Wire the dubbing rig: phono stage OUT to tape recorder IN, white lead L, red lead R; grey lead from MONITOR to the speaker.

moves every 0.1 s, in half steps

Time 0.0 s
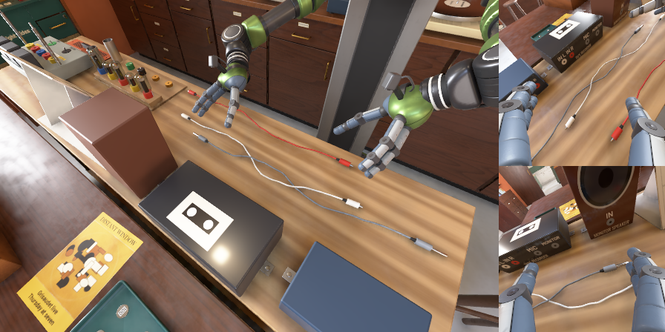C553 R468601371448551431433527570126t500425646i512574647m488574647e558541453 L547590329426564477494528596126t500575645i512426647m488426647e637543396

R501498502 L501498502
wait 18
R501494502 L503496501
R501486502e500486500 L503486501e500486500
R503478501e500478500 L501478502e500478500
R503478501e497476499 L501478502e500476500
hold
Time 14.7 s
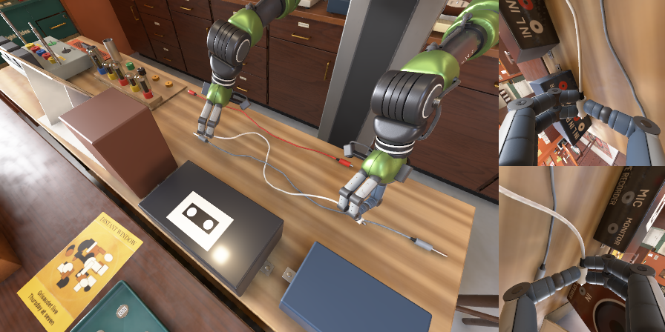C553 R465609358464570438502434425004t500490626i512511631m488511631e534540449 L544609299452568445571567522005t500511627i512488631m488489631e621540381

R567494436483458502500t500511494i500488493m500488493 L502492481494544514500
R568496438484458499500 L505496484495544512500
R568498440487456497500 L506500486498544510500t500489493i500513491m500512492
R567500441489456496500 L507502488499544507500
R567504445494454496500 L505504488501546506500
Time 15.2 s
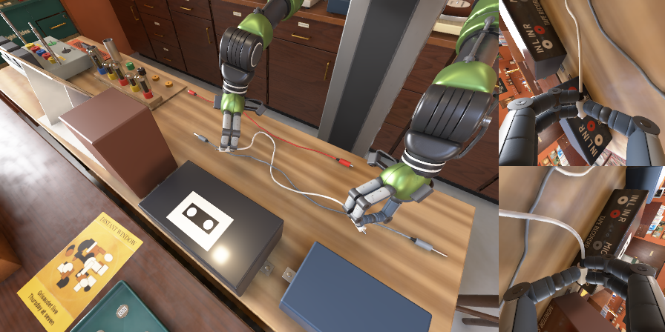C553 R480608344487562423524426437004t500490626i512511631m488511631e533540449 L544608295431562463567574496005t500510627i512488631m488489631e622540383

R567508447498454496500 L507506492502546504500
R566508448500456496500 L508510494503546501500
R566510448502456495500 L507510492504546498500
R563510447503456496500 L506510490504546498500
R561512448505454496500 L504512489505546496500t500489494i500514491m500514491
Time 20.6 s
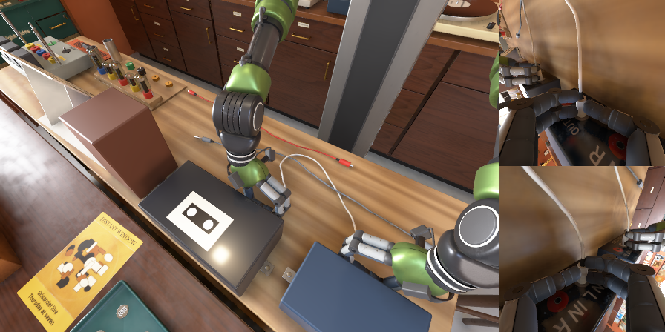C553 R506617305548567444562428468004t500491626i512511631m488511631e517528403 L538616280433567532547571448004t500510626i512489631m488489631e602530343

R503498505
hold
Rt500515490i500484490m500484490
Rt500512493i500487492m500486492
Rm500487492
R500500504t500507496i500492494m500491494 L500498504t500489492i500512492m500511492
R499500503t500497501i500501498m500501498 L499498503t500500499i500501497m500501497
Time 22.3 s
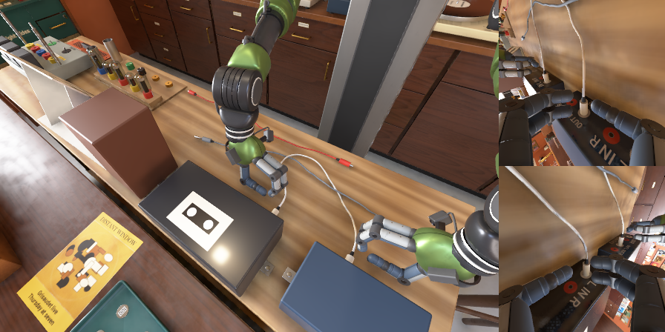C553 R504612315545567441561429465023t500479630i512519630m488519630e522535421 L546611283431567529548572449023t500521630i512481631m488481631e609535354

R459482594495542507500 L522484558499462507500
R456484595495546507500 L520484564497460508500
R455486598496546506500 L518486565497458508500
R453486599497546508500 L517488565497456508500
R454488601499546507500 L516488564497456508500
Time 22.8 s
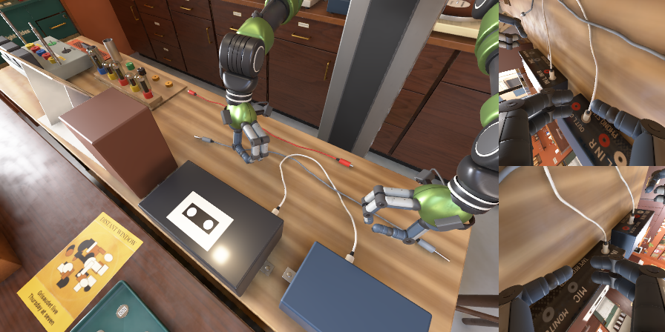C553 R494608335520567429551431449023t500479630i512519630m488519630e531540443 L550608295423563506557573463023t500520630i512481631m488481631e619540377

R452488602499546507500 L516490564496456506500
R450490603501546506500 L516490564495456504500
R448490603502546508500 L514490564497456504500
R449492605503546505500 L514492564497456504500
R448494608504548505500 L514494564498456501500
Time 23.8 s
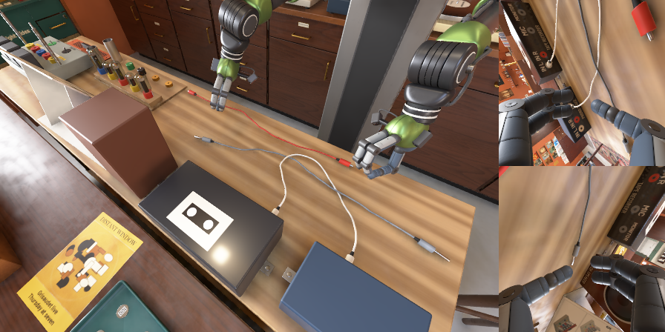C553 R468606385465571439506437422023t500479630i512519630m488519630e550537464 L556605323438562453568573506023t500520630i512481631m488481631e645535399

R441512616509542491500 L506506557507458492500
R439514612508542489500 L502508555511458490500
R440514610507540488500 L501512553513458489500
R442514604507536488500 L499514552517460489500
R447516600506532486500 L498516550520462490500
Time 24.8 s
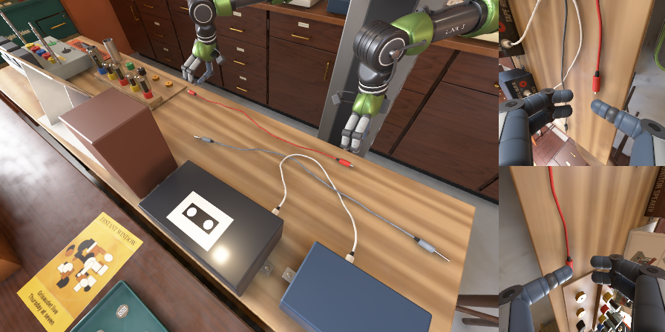C553 R445612430456583467455447428023t500479630i512519630m488519630e545539449 L556612345478581446557555561023t500520630i512481631m488481631e640538386

R477508545503514492500 L499510521514482497500
R488502526 L499504512
R496500511
hold
hold
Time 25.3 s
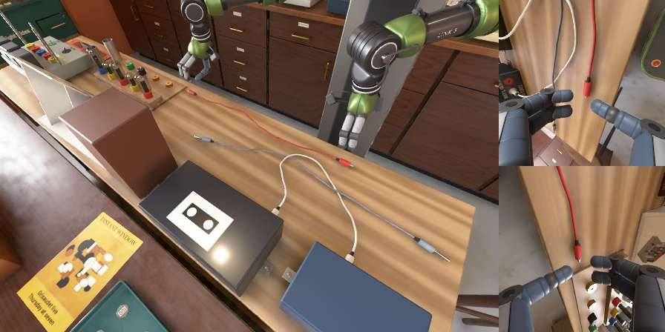C553 R441613436457585470449450430023t500479630i512519630m488519630e541539448 L556613348484585450553550568023t500520630i512481631m488481631e637538385

L503500501
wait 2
R502500499 L502500499
L504502498
L504502498500498500500
hold
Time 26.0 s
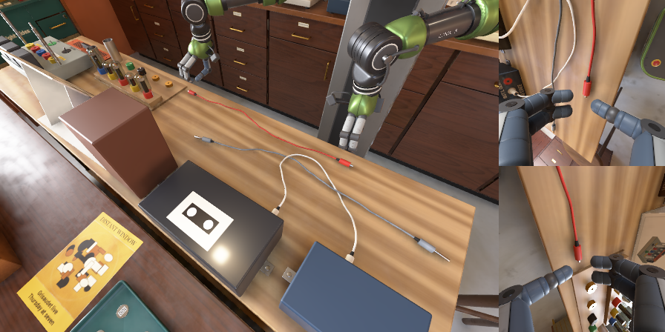C553 R441613435457585471449450430023t500479630i512519630m488519630e541539448 L556614348484585450553550568023t500520630i512481631m488481631e638538385

hold
L501498502
hold
R502500499504502498500 L500500500504500498500
R500504496506502495500 L499504498509500496500
R496510493514500488500 L497510495515500490500
R492516488522500482500 L494516492522500482500
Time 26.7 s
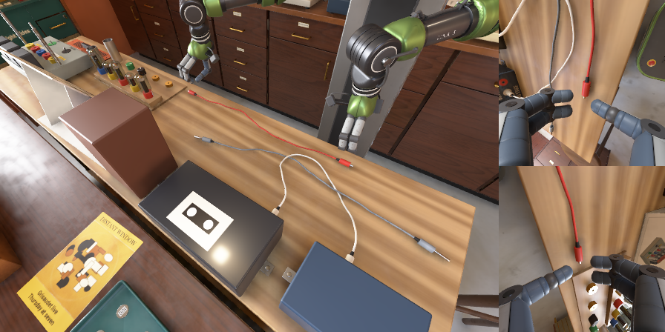C553 R442614435458587473447453429023t500479630i512519630m488519630e538540448 L556614348485587452553547570023t500520630i512481631m488481631e635539385

R490520485531500478500 L490520489531500476500
R491522482534502474500 L489522487536500473500
R492524484534502474500 L489522487534500474500
R494524487530502479500 L493524490530500479500
R498526492522500485500 L497524495521500483500
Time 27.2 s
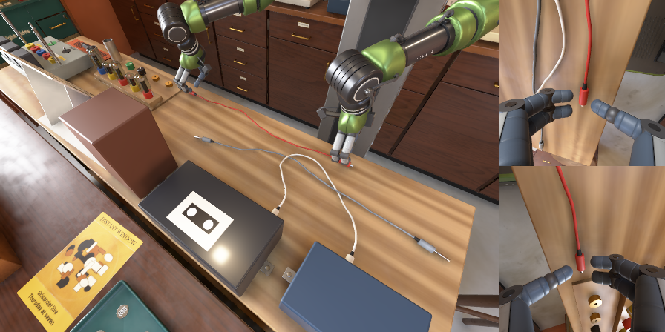C553 R440619432474596494441480422023t500479630i512519630m488519630e523539444 L554619345502596474559520578023t500520630i512481631m488481631e618540380

R501526497513500489500 L502526499514500488500
R503524501508500494500 L503524501508500494500
R503518501 L503522501
R503512501 L502514499
R502506499
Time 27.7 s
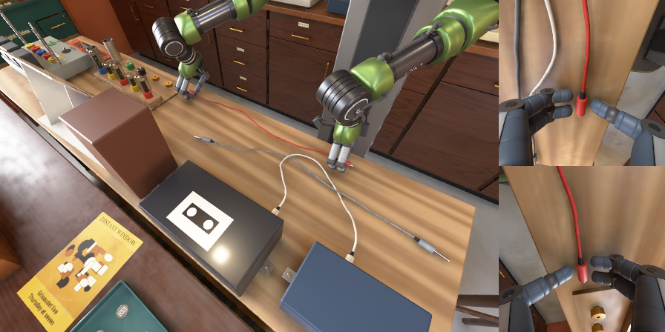C553 R440625432481598504440491421022t500480629i512519630m488519630e517538442 L554624345508598482560509579023t500520629i512481631m488481631e612539377

L502504499500500500500
hold
hold
Rt500503501i500496500m500496500 L500504500t500497501i500504500m500504500
Rt500504501i500495500 L500506500t500496501i500505500m500505500
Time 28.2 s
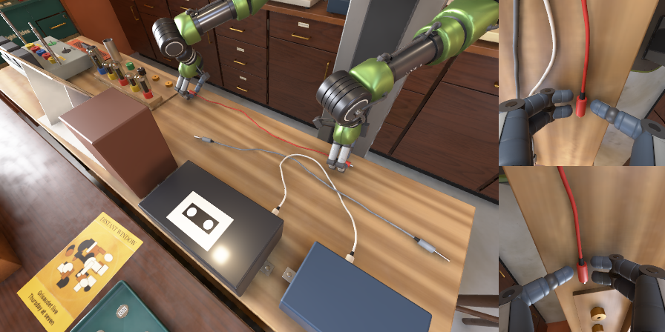C553 R440625432481598504440491421022t500480628i512519630m488519630e516538442 L554625345509598483560508579022t500520629i512481631m488481631e612539376

Rm500495500 L500504500t500496501i500505500m500505500
Rt500503501i500495500m500495500 Lt500496501i500505500m500505500
Rt500503501i500495500m500495500 L501500497t500496501i500505500m500505500
R500498500t500503501i500495500m500495500 Lt500496501i500505500m500505500
R502494499496500502500t500498501i500498500m500501500 L500496500495500503500t500500501i500501500m500501500
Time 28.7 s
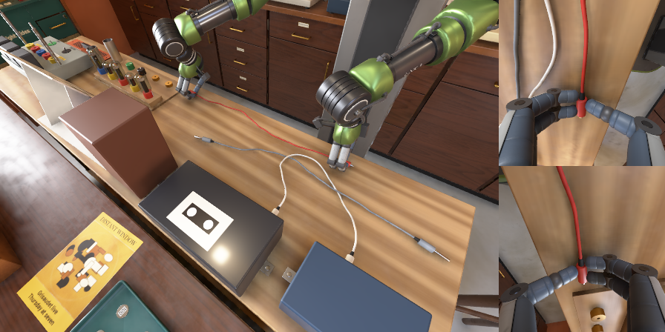C553 R440625432481598504440491421009t500486628i512512631m488513631e516538442 L554625345509598483560509579009t500513629i512488631m488488631e612539376

R504488498492500506500t500506496i500495497m500495497 L502490504492500506500t500495496i500504497m500504497
R509478496484498512500t500515489i500489493m500489493 L500478504486502512500t500497497i500502498m500502498
R514466488478496520500t500516489i500489493m500488493 L498468501482504513500t500496498i500503499m500503499
R524462468476490523500t500512493m500489494 L493462490479512512500t500496499i500504499m500504499
R532462447477484525500 L488462475478520511500t500495498i500504498m500504498
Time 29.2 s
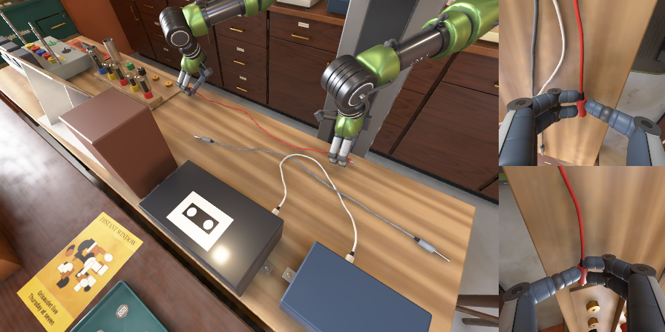C553 R440621430473596494442479421004t500490625i512511630m488512630e526540445 L553621345502597475561519577007t500512629i512488631m488488631e618540380

R535468422477476525500 L481466456480530505500i500505498m500505498
R539472407477470527500 L476468443480536501500
R541476402477468527500t500512492i500487492m500487492 L474470437484540499500t500494497i500505497m500506497
R545476400477466525500t500514491i500485491m500485491 L475472436484542499500
R546476399476464523500t500516489i500484490m500484490 L476474438486544498500t500493496i500506496
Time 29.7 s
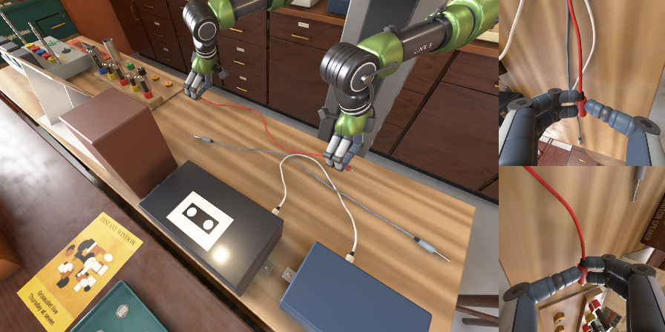C553 R449614409458585469467454417004t500490625i512511630m488512630e541539452 L548613333490592462578531554006t500512629i512489631m488489631e617540379

R549478396474464519500 L480476441488544499500
R549480396475464517500m500483490 L480478441490544498500t500492496i500507496m500507496
R550480393473462513500 L481482443492544497500
R551484395474460511500 L482486444494544496500t500492495i500508495m500508495
R554486396477458507500 L486490449497544495500
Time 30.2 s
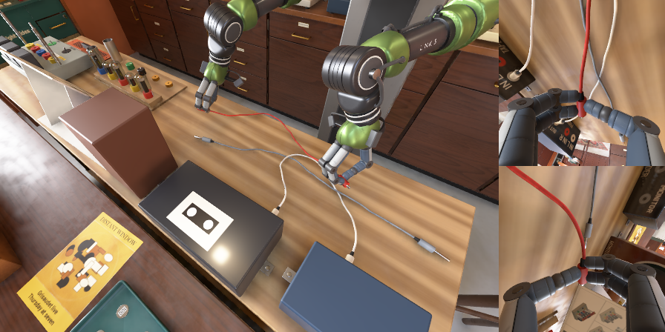C553 R459609385461572443496437423004t500490625i512511630m488512630e545538458 L542609320478589461592532523006t500511628i512489631m488489631e614540377

R554490398479458503500 L488492453498542492500
R557494398482456500500 L489494454500542491500t500490495i500509495m500509495
R558496400484454499500 L490498458501542488500
R559498402486454498500 L491502460504542485500t500490494i500510494m500510494
R559502406489454496500 L491504464503540483500
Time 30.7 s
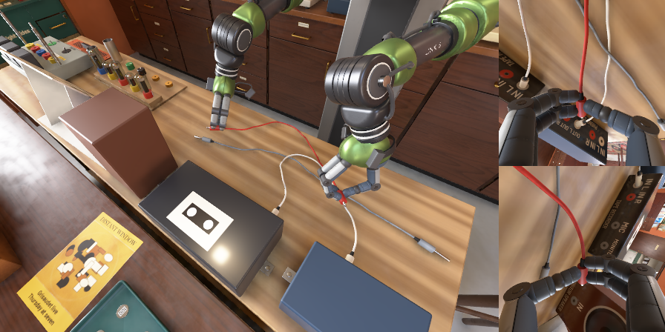C553 R471608364479564426519428433004t500490625i512511630m488512630e540539456 L540608310474591468596526495005t500510628i512488631m488489631e609539374

R559504411494454496500 L495506467504540480500t500489493i500511493m500511493
R559508415498452496500 L497508470503540479500
R560510417500452496500 L497510470503538479500
R559510420502452495500 L496510473502538477500t500488493i500512493m500512493
R560512422505452496500 L497512475501536475500
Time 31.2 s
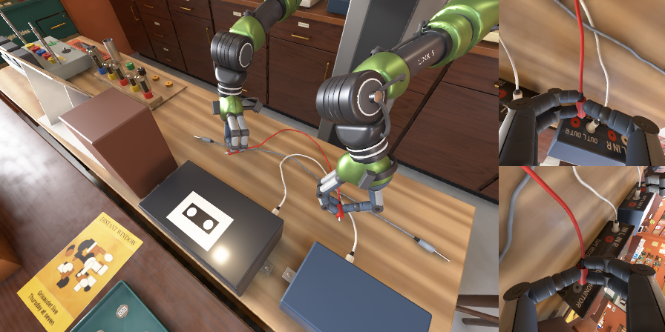C553 R485610343512561422540425447004t500490625i512511630m488512630e532540447 L538610303481596479593510464005t500510627i512488631m488489631e603537368

R559512424507452496500 L497514477500536473500t500487492i500513492m500513492
R558514427508452498500 L498516479498534472500
R559516429508454498500 L499516480498534472500
R558516432509454500500 L499516480496534473500t500487491i500514491m500514491
R550514438509460500500 L497514481497530477500
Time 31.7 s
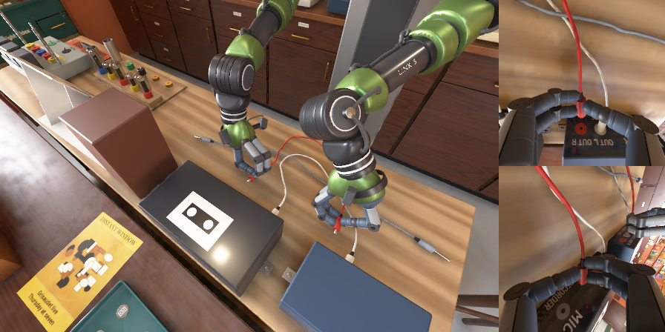C553 R497613328536565433554427459004t500490625i512511630m488512630e524538430 L538614298495598481582493442004t500509627i512488631m488488631e595535364

R540512445509466500500 L497512481497524479500t500486491i500515491m500515491
R523508460506478499500 L494508483498514487500
R508504471503488501500t500515490m500484490 L493506486499508494500t500485490i500516490m500516490
R499502485t500511493i500487492m500487492 L493502490499502498500
R496500491500498500500t500510494i500488493m500488493 L496500493t500484489
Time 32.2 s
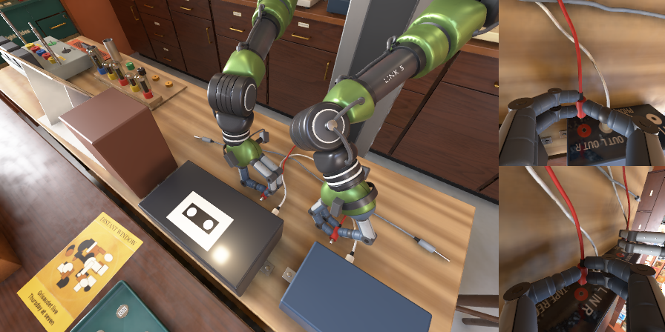C553 R503616318549568445562429467004t500490625i512511630m488511630e520534417 L537616294504598480571483432004t500509627i512488631m488488631e590532361

Lt500484488i500517489m500517489
hold
R500498500
Lt500483487i500518488m500518488
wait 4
R502498504 L500496504
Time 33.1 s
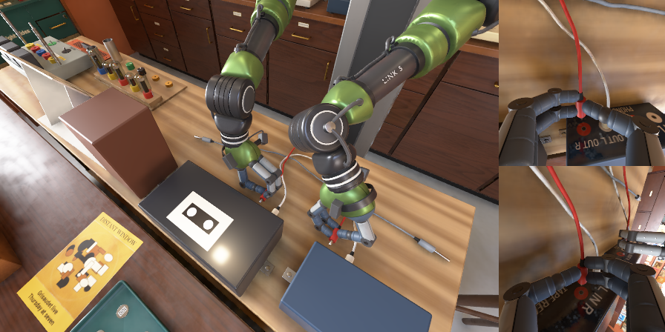C553 R503616317549568445561428467004t500490626i512511631m488511631e519533416 L536616293504598480571483432004t500509626i512489631m488488631e589532360

hold
hold
hold
R498500496 L500500496
R494500492498502501500 L497500488498502501500
R490500485 L491498482
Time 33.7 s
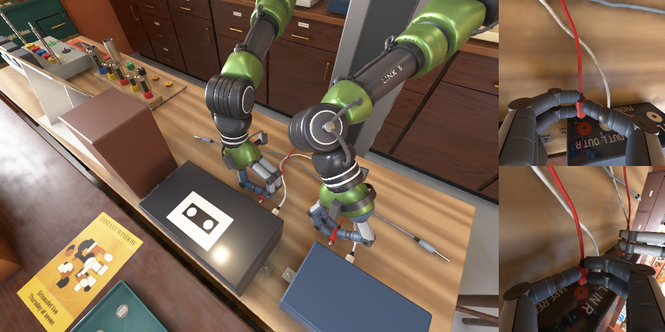C553 R503616317549567445561428467004t500490626i512511631m488511631e519533415 L536616292504598480571483432004t500509626i512489631m488488631e588532360

R489502483 L489498477496502502500
R489500483498502501500 L489498477
R488500486 L489498481
L492498488
R496498495 L495498494
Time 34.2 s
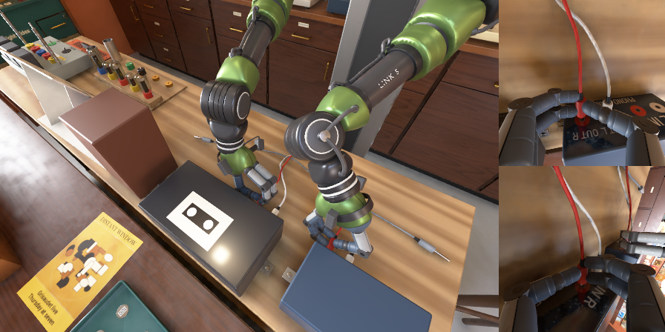C553 R500617313548567444561428467004t500490626i512511631m488511631e517531411 L533616288503598478571483431004t500509626i512489631m488488631e585529356

R498498496 L497498495
R494496492 L496498493
R492498488 L492498488
R488498486t500512493m500487492 L488498486
R487498482t500513491i500486491m500485491 L484496481499500503500
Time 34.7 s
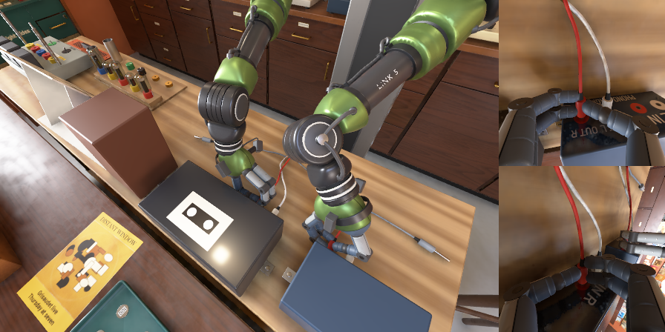C553 R499617312548567444561428467004t500490625i512511631m488512631e515530409 L533616286503598478571482432004t500509626i512489631m488488631e582528354

R486496480t500515490i500484490m500484490 L483496479
R483496479t500516489m500483489 L481496480
R485496478 L484498481
R488496484 L485496483
hold
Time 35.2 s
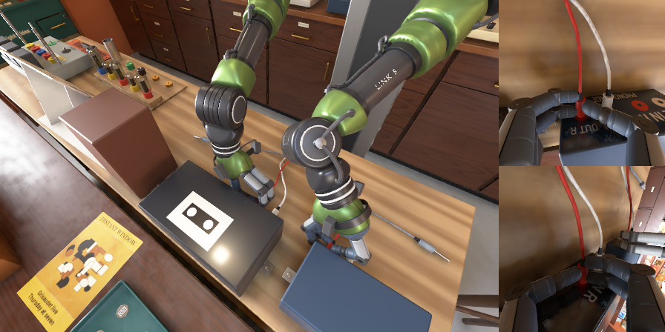C553 R498617311548567444561428467004t500491625i512511631m488512631e514528405 L532616285503598478571483432004t500509626i512488631m488488631e580526352

hold
R489496487 L487496486
R493496490 L490496489
R496498495 L495498494
R500498500 L499498498
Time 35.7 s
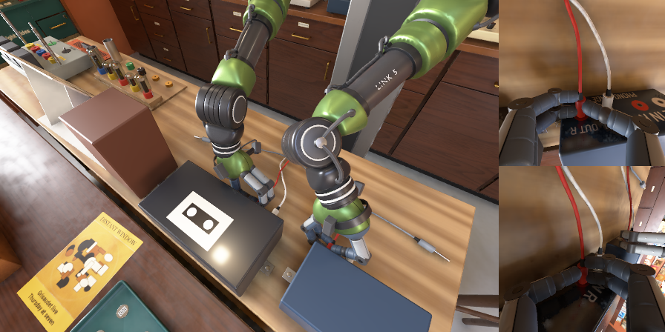C553 R498617311548567444561428467004t500491625i512511631m488512631e514528406 L532616285503598478571483432004t500509626i512488631m488488631e581526353

R501498502 L501498502
R503498505 L504498503
L504498505
hold
hold
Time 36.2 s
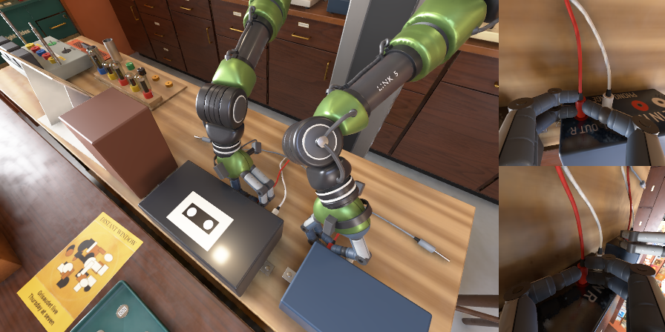C553 R498617311548567443561428467004t500491625i512511631m488512631e515530408 L532616285502597478571483432004t500509626i512488631m488488631e583528355

hold
hold
R501498502 L503498501t500484488i500517489
R500498500t500510494i500489493m500488493 L500498500t500489493i500512492m500512492
R501498502t500499500i500499497m500499497 Lt500501500i500501497m500502497
R502498504t500490504i500507500m500506500 L504498503t500510503i500493499m500494499
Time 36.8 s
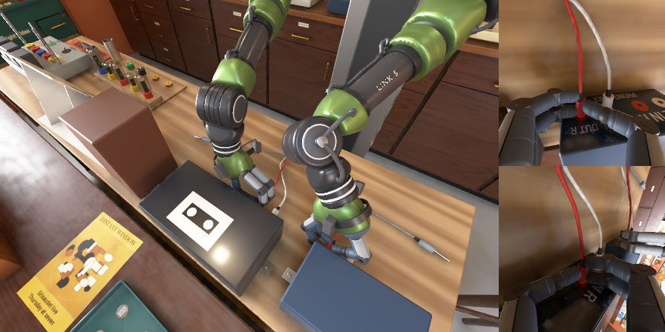C553 R498616311548567443561428467006t500489626i512512630m488512630e515530408 L532616285502598478571483432006t500510626i512488631m488488631e583528354

R502496508t500489504i500508500m500508500 L505494506t500512503i500492499m500492499
R503492514t500489504i500508501m500508501 L508488512t500511503i500492500m500492500
R501484524t500496501i500504500m500504500 L509478518t500504501i500497500m500496500
R500478531i500501500m500501500 L513468522m500499500
R498476541500504500500t500501500 L520466528502496504500t500499500
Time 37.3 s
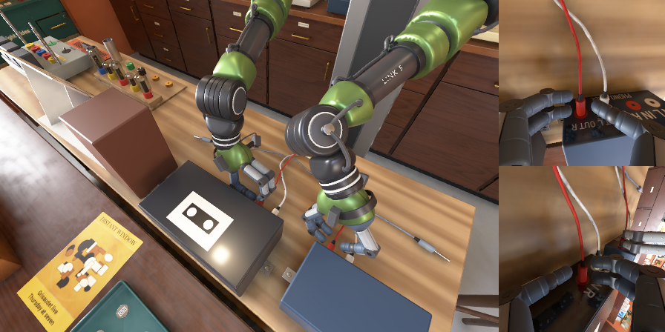C553 R498614315548567443561428467024t500479630i512520631m488520631e517532413 L534613288502598478571483432024t500521629i512480630m488480630e587530358

R495474545498508501500m500499500 L525466528502492508500
R492478551496518500500 L534472523503484516500
R488480553494526501500 L540476518502476521500
R488484557491534500500 L547482515504470527500
R488484557491538500500 L549484514503468530500
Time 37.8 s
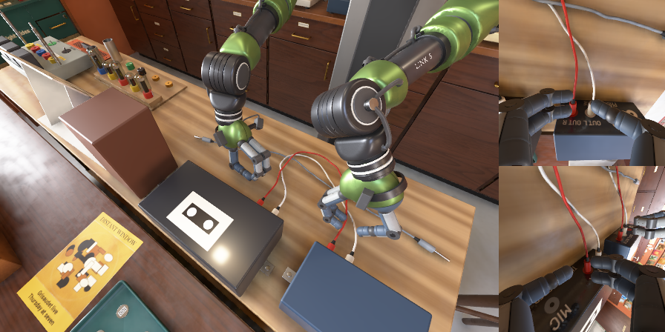C553 R496610326537565434555427459023t500480630i512519630m488519630e523537428 L541607293491598480582496443023t500520629i512480630m488480630e598536364

R486484558491540500500 L552486515504468531500
R486484558491540500500 L549488514503466530500
R484486559492540502500 L549490514502466528500
R484488559493540504500 L548490512500464527500
R482488558495542503500 L548492512500464527500
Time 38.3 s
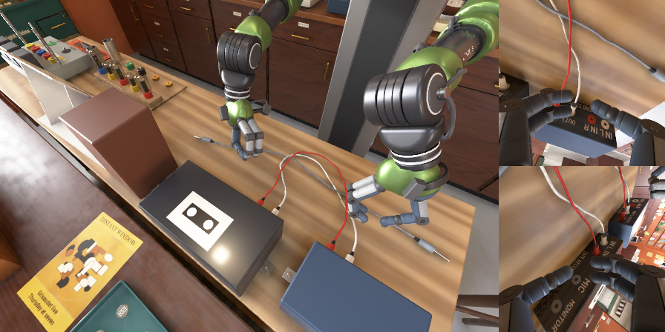C553 R492607338514561422542425449023t500480630i512519630m488519630e531540445 L552605295475594477593516466023t500520629i512480630m488480630e611539372

R479490557495542503500 L547492510497464526500
R477492558497542504500 L547494510499462525500
R475494557499542503500 L546496508498462523500
R475496557504540503500 L547500506500460522500
R469498555505540502500 L546502504499460521500
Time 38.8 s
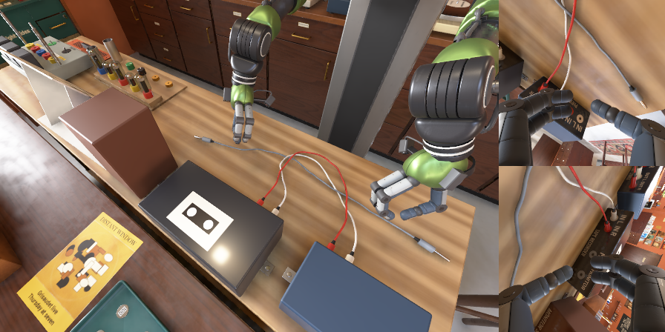C553 R485605351488561422526426438023t500480630i512519630m488519630e538539456 L561604297466588467594533493023t500520629i512480630m488480630e620540380

R467500554509540500500 L546504504498460519500
R464504553511540499500 L546504502499458516500
R460506551513540496500 L545508500501458515500
R459510549517538494500 L545510496503458514500
R456514546518536491500 L546516493504458513500
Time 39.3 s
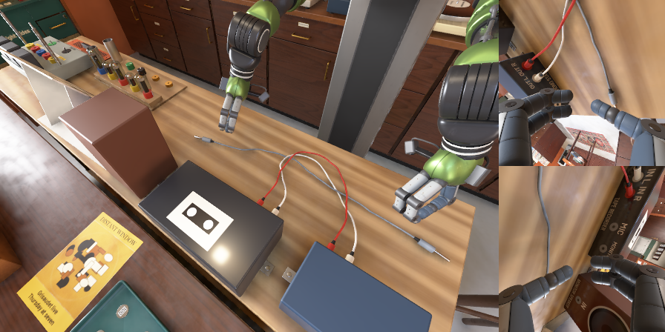C553 R476607362468568435504432427023t500480630i512519630m488519630e539539458 L571606296468584457587545523023t500520629i512480630m488480630e624540385

R455516544519534489500 L545518491506458513500
R451516542519534484500 L544522490508456512500
R452518539518532482500 L542522486508458512500
R453518536518530482500 L539524485510460511500
R456518533516528483500 L537524484510462511500
